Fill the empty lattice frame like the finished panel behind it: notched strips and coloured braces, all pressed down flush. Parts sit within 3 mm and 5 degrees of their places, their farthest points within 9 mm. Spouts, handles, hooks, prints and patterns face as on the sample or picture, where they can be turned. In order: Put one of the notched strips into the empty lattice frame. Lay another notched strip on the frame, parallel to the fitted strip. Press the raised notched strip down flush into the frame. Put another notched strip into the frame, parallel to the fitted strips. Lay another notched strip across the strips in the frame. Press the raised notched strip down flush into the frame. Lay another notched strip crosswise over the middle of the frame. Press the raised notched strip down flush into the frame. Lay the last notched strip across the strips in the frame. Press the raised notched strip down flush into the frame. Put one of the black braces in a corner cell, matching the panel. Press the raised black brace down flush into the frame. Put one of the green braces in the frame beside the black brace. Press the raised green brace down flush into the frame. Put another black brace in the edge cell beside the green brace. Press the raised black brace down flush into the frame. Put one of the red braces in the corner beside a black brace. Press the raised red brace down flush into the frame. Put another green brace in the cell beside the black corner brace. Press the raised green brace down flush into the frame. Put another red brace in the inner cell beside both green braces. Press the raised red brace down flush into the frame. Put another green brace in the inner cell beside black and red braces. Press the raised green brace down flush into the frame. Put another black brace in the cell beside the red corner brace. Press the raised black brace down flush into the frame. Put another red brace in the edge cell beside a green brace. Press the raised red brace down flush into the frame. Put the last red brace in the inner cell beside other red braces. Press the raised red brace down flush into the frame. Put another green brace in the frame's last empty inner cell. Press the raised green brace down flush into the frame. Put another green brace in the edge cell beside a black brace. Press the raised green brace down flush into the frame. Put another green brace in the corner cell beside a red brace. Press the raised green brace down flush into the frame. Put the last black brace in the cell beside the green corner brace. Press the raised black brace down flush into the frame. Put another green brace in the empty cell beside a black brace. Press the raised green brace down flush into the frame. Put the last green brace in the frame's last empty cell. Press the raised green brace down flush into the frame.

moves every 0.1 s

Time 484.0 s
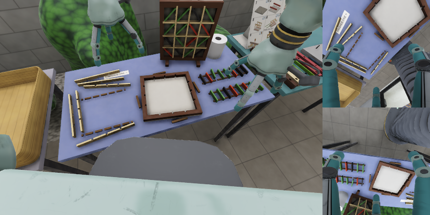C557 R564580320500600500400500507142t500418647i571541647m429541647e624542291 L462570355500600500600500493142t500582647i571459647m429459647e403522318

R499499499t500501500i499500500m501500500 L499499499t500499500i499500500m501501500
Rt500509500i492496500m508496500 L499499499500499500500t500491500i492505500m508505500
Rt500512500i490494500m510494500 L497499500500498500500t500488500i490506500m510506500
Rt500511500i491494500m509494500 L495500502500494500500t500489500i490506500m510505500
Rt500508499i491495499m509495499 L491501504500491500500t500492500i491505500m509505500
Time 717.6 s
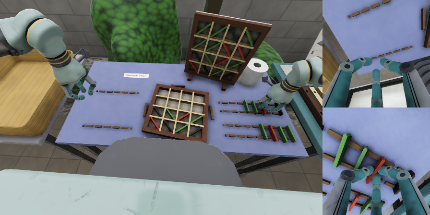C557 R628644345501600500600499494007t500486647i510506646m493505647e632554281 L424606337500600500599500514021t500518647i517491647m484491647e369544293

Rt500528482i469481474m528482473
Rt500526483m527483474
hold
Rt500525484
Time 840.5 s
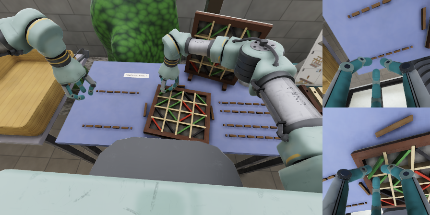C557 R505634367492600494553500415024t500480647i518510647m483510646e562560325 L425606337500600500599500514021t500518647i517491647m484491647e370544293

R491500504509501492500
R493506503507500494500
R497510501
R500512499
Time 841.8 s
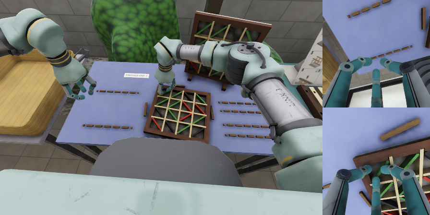C557 R503640370499600502553502415023t500480647i517510646m484509646e556562326 L425606337500600500599500514021t500518647i517491647m484491647e370544294

hold
Rm497502503
R502506499t500491500i510504502m488507503e499509499
R502499499t500483500i520510502m478513502
R503488498t500484500i523512501m474515501
R504475496t500489500i523512501m474514501
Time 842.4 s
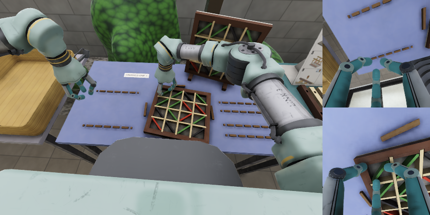C557 R503639370499600502553502415052t500466647i530516647m471517647e557562325 L425606337500600500599500514021t500518647i517491647m484491647e370544293

R508463492500498500500i511506499m486508499
R515455486500495500500t500499500i498500499m502498499
R525454478500492500500i493497500m508495500
R534454471499489500500i493497500m509495500
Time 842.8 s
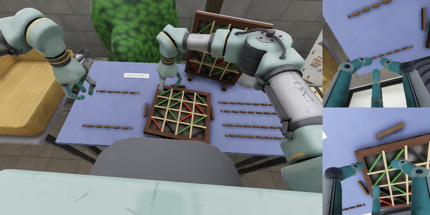C557 R507627366499600502557502418067t500462647i537521647m462522647e565553325 L425606337500600500599500514021t500518647i517491647m484491647e370543293

R540455467499487500500
R542456464499485500500
R543461464499485499500
R543469463499485499500
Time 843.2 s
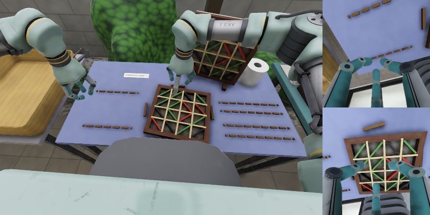C557 R520613355499600502569502428060t500462647i533519647m467519647e582542321 L425606337500600500599500514021t500518647i517491647m484491647e370544293

R542480464499486499500
R541489465498486499500
R536496470499488499500
R528498477499491499500
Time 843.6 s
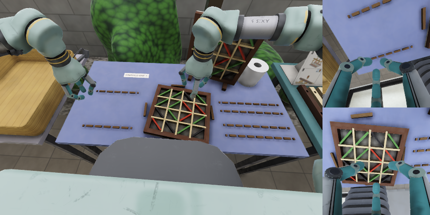C557 R533608344500600500580500439060t500462647i533519647m467519647e596537314 L425606337500600500599500514021t500518647i517491647m484491647e370544293

R518499485499494500500
R509499492
R503499496
hold
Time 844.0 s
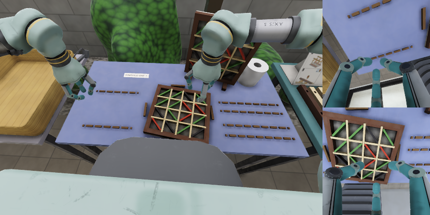C557 R537608341500600500583500444060t500462647i533519647m467519647e600536312 L424606337500600500599500514021t500518647i517491647m484491647e370544293

hold
hold
hold
hold
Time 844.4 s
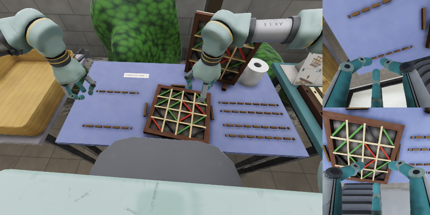C557 R537608341500600499583500444060t500462647i533519647m467519647e600536312 L425606337500600500599500514021t500518647i517491647m484491647e370544293

hold
hold
hold
hold
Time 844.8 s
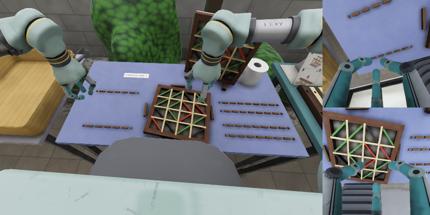C557 R537608341500600499583500444060t500462647i533519647m467519647e600536312 L425606337500600500599500514021t500518647i517491647m484491647e370544293

done
